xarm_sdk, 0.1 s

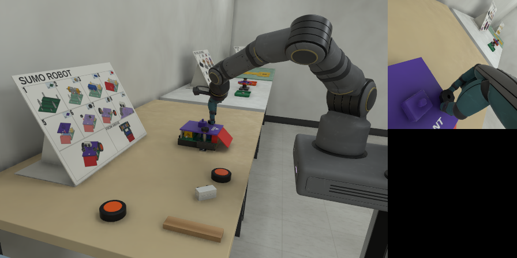R 473 -115 78, 0 2 -100, 25 -97 -2, 11, tips 11 23 104, 13 55 105, 5 38 53. Base. Camera 263 868 378, 26 -91 -32, -96 -29 5
arm.set_servo_cartesian([473.0, -114.7, 77.8, -179.0, -0.4, 14.6])
arm.set_gripper_position(112)
arm.move_thumb(10.5, 22.9, 104.0)
arm.move_index(13.0, 54.6, 105.0)
arm.move_middle(5.1, 37.8, 52.8)
base.move(0.0, 0.0, 0.0)

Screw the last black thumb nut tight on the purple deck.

arm.set_servo_cartesian([474.7, -111.7, 78.6, -180.0, 0.1, -17.9])
arm.set_gripper_position(0)
arm.move_thumb(19.1, 56.5, 88.1)
arm.move_index(19.0, 23.3, 88.3)
arm.move_middle(5.1, 37.9, 52.8)
base.move(0.1, 0.1, 0.0)
